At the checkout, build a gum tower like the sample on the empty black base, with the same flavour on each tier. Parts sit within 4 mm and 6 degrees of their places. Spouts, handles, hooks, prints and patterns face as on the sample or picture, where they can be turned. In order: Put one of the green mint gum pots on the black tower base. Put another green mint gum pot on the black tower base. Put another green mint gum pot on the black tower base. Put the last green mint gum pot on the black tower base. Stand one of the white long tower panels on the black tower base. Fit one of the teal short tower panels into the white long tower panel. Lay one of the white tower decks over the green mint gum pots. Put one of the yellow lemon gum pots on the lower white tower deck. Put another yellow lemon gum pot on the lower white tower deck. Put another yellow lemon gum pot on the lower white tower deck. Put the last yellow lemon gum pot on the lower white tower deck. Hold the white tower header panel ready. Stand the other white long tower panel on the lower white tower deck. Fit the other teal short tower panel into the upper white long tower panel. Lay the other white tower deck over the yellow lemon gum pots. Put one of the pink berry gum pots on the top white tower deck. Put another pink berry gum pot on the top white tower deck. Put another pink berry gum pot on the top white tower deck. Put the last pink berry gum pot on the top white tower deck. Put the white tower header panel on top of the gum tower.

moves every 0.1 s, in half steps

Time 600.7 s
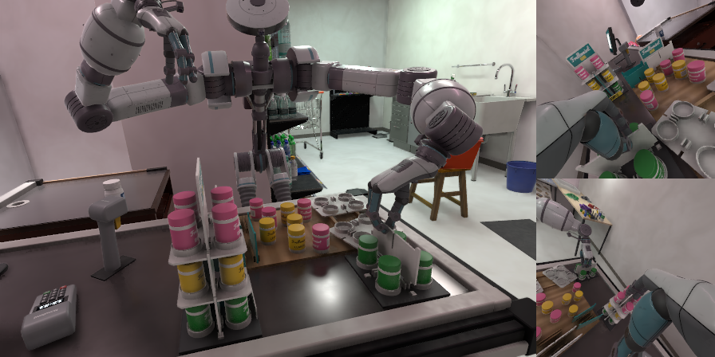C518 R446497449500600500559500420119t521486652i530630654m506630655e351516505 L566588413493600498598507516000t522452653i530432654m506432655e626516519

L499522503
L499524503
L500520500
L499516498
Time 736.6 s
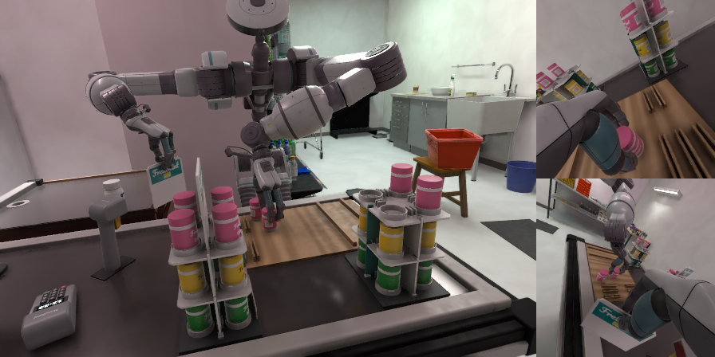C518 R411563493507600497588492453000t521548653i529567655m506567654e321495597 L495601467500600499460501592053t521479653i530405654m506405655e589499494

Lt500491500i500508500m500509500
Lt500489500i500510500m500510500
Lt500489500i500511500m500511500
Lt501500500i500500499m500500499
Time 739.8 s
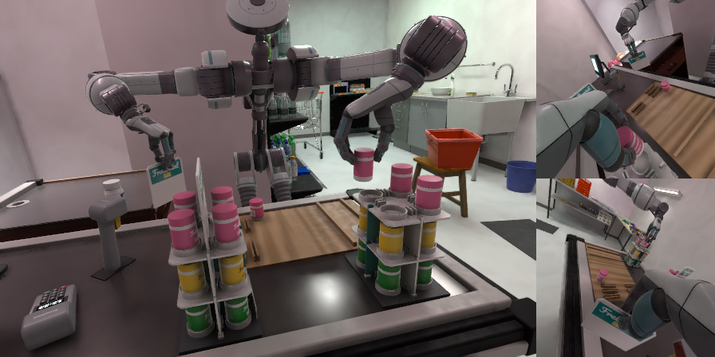C518 R411563493507600497588492453000t521548653i529567655m506567654e321495597 L555546417498600501599503488036t521471653i530414654m506415654e620495512

L519528484500510496500
L507520492500504496500
L499512498
hold
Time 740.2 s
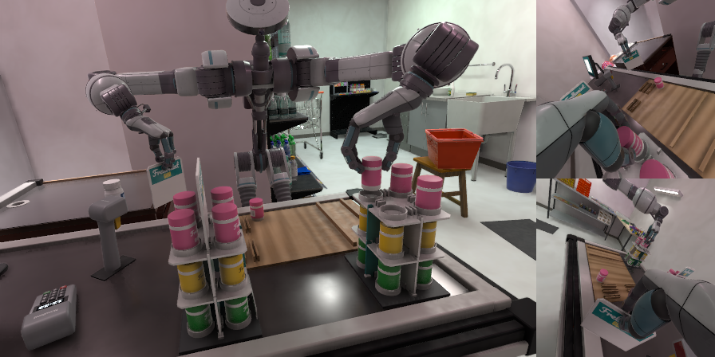C518 R411563493507600497588492453000t521548653i529567655m506567654e321495597 L557550415499600501598501483036t521471653i530414654m506415654e617497509

hold
L500500500
hold
hold
L502508499500498500500
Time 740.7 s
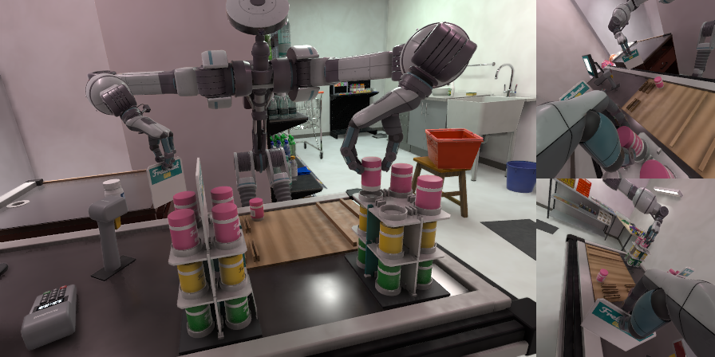C518 R411563493507600498588492453000t521548653i529567655m506567654e321495597 L557550415500600501599500483036t521471653i530414654m506415654e617497509

L502516499498498501500
L503522501
L501522502
L500522500
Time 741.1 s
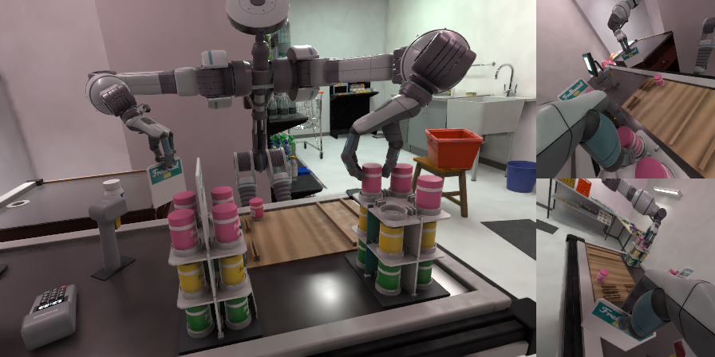C518 R411563493507600497588492453000t521548653i529567655m506567654e321495597 L557555415500600501599501484036t521471653i530414654m506415654e617499510

L500518500
hold
L498502501
Ri500489495m500495498 Le502492499
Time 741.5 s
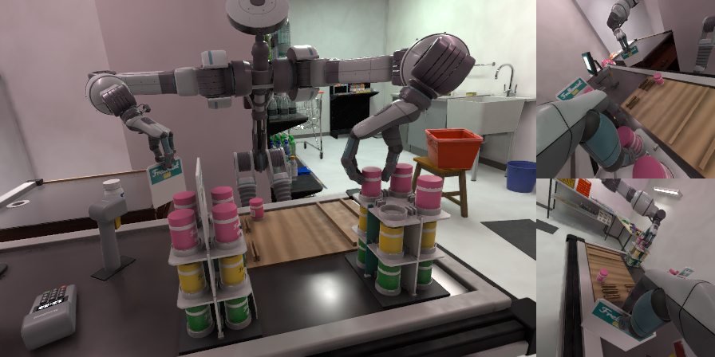C518 R411563493507600497588492453000t521548653i529567655m506567654e321495597 L557557415499600501599501484036t521471653i530414654m506415654e617501510

hold
hold
hold
Lt500496500m500501500
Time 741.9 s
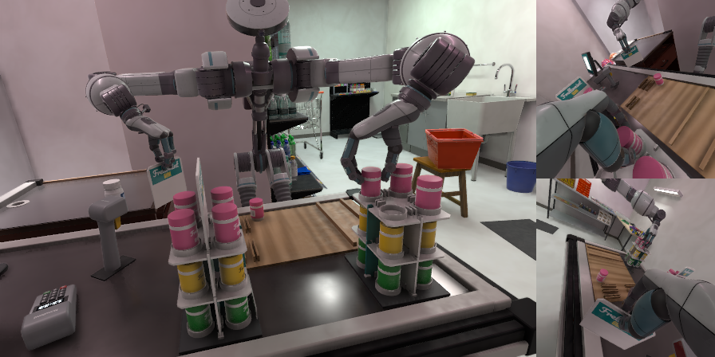C518 R411563493507600497588492453000t521548653i530566654m505568655e321496597 L557557415500600500599501484036t521471653i530414654m506415654e618500510

L500498500t500498500i500501500
Lt500501500i500499500m500499500
hold
Lt500501500i500499500m500499500
Li500499500m500499500
Lt500502500i500497500m500497500
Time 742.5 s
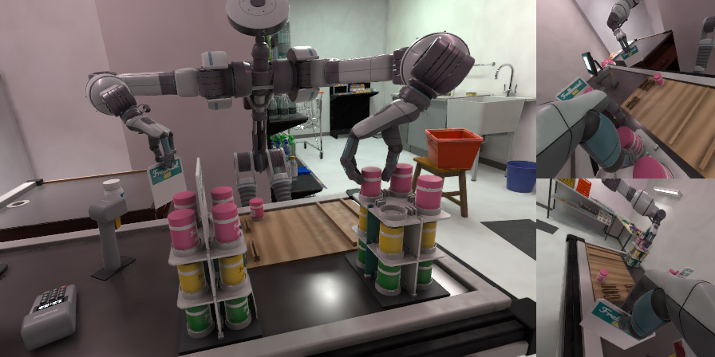C518 R411563493507600498588492453000t521548653i530566654m505568655e321496597 L557556415499600501599501484040t521473653i530412654m506414655e618500510

L501498502t500506500i500494500m500492500
L501486502i500494500
L500470500m500495500
L497450504500498500500
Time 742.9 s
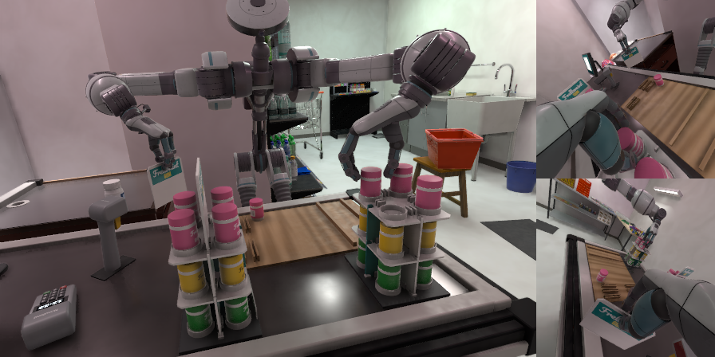C518 R411563493507600498588492453000t521548653i530566654m505568655e321496597 L557555415499600500599501484051t521478653i530406654m506406655e618498510

L488442513500494500500
L468452534500480500500e536472531
L444476557500466500500e556476550
L429504573500448500500e567478563
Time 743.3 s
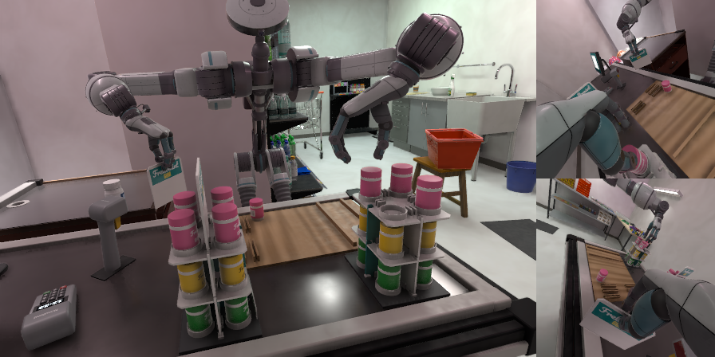C518 R411563493507600498588492453000t521548653i530566654m505568655e321496597 L551544421500600500600500497053t521479653i530405654m506406655e624493516

L422528581499434503500e567476567
L427534577499434503500
L435540571499440503500
L438536560499444503500e519458529
